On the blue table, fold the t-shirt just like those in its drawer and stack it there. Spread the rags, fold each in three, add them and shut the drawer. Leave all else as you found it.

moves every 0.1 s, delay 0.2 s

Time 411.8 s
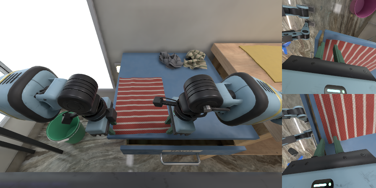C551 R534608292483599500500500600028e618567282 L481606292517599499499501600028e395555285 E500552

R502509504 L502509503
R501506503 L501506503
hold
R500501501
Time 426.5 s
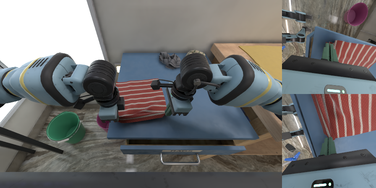C551 R534602306488599497494503600002e614562287 L482603302500600498494502600002e405552292 E500552

R499497523495498497500 L499498518495498499500
R499502523495498497500 L498501518494499499500
R498507523494499497500 L497505519494499500500
R498510523494499497500 L498508518495499500500
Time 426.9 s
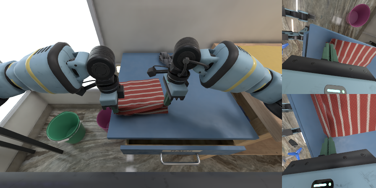C551 R534599317493599488491512599002e605559293 L481601310501599488491512599002e407551293 E500552

R498512521495499498500 L498510517495499500500
R498514519496499498500 L498511516495499499500
R499517517497499498500 L498513514496500499500
R499519515497500498500 L498515513497500500500e508505503
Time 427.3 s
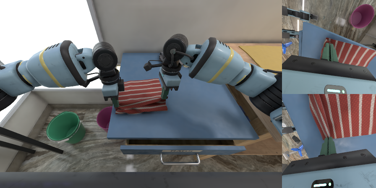C551 R533602326496598480490520597002e599559295 L480603317501598481490519598002e410553294 E500552

R499516511498500498500 L499514510497500500500e506503502
R500512507498500499500 L499510506
R500506503 L499505502
hold
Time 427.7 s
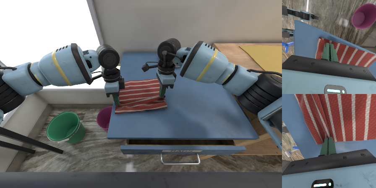C551 R532610332499597474490525596002e591561297 L480610323503597475490525596002e413555295 E500552

L500501500
R501500501
R501499500 L500500500
R501494498501500500500 L500495498
